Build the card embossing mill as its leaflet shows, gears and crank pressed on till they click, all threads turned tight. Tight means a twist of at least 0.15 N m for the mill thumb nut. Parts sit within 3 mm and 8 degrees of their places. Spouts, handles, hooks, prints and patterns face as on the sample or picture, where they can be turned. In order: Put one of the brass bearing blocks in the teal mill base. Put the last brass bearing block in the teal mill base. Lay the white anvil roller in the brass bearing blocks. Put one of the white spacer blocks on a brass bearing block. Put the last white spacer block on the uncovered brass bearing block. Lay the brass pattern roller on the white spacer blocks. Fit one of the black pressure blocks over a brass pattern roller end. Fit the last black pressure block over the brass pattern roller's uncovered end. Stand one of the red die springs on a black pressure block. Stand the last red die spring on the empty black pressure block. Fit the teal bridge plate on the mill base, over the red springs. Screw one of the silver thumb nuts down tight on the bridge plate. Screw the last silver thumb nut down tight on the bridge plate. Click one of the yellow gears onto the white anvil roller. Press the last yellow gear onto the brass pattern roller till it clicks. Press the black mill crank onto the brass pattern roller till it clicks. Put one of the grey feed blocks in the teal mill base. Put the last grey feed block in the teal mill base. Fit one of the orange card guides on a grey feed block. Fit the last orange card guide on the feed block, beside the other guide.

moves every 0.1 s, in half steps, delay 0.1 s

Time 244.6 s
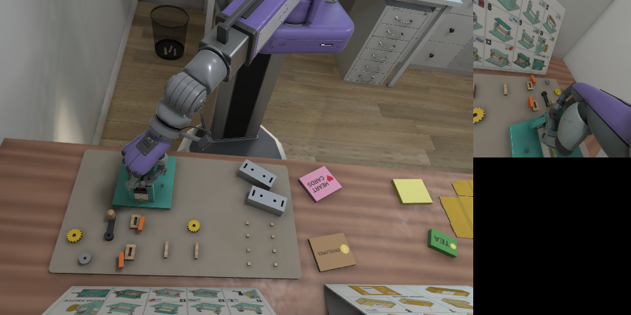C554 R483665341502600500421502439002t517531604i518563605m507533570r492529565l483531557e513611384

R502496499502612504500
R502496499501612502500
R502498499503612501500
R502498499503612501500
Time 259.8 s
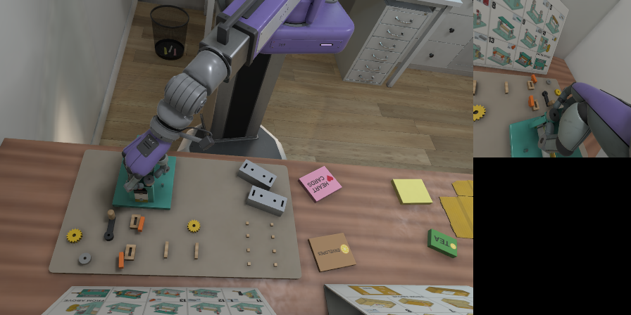C554 R484665340501600502435502424013t517525604i517571606m507536583r492531577l482532568e513611383

R497498499497390499500m500500502
R497498499496384497500
R498496496496378497500m500500502
R500496496498376496500
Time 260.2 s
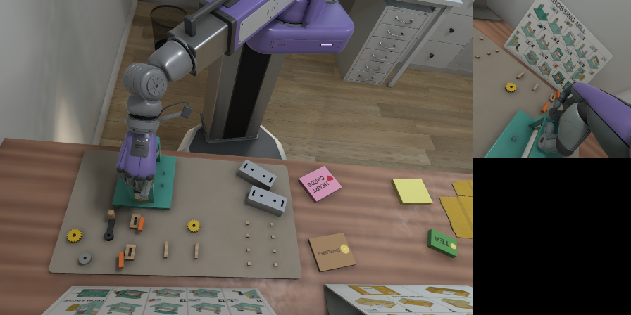C554 R483665340499600502509502400013t517525604i517571606m507536585r491531578l482532570e496611387

R501498497498376496500
R503498496500376496500
R504498498500378496500
R502498499501376497500
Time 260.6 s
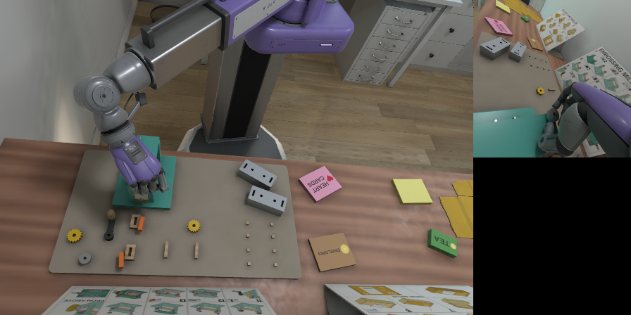C554 R483665340499600500588501452013t517525604i517571606m507536587r491531578l482532570e474612368

R502498499501384497500
R504496498503398496500
R504496498504426498500
R503496501502460499500
